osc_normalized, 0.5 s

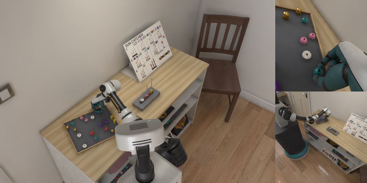R 666 -251 827, -8 11 -99, 77 63 0, 7, tips 15 31 124, 15 61 126, 7 44 71, -10 40 62, -21 39 56. Base. Camera -230 302 2063, 49 -50 -72, -71 -70 0

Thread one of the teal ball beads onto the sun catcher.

[-0.275, -0.489, 0.308, 0.000, 0.000, 0.000, 1.00, 0.001, -0.007, 0.004, 0.000, 0.000, 0.000, 0.001, 0.001, -0.023, 0.001, 0.006, -0.020, -0.008, 0.007, -0.016, 0.000, 0.000, 0.000]
